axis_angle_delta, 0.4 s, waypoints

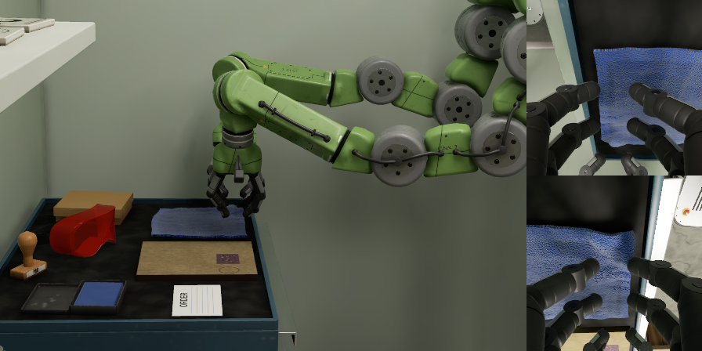R 601 -97 57, -3 34 -94, -100 -9 0, 24, tips 18 -20 147, 18 20 147, -18 20 147, -18 -20 147. L 589 23 58, 3 -34 -94, 100 9 0, 24, tips 18 20 147, 18 -20 147, -18 -20 147, -18 20 147. Camera 483 1643 518, 3 -97 -24, -100 -4 2

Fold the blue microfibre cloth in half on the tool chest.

right position: -0.5 0.0 -1.3; gripper: 2.4; thumb: 0.0 0.0 0.0; index: 0.0 0.0 0.0; middle: 0.0 0.0 0.0; ring: 0.0 0.0 0.0
left position: -0.6 -0.1 -1.3; thumb: 0.0 0.0 -0.1; index: 0.0 0.0 0.0; middle: 0.0 0.0 0.0; ring: 0.0 0.0 0.0
